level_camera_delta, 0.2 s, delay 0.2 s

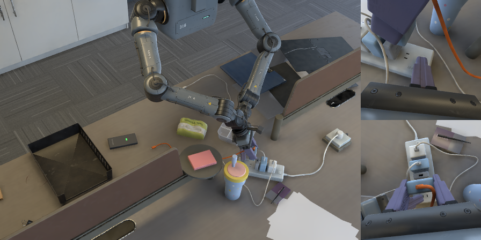R 338 1397 1212, 49 86 -12, -23 0 -97, 49. L 305 1473 1243, -1 54 -84, -100 7 5, 0. Base. Camera 1519, 1 71 71, 100 -1 0

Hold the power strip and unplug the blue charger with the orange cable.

R499500503500500500490 L499516508504500499500
